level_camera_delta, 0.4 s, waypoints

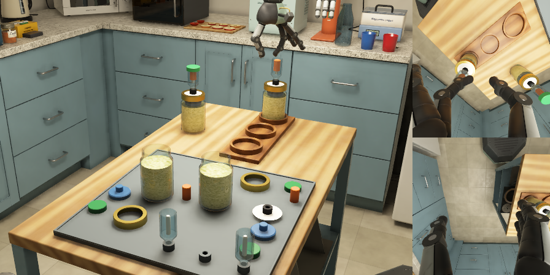R 431 284 1771, 0 100 0, -33 0 -94, 126, tips 0 -75 145, 23 74 147, 0 74 147, -23 74 147. L 194 358 1465, -1 100 0, -92 -1 -39, 29, tips 0 24 145, 23 -102 129, 0 -22 146, -23 -103 129. Base. Camera 615, 0 40 92, 100 -1 0

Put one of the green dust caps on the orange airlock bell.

R500499499500500500500 L493499471500502500514t500508500i500500500m500492500r500500500
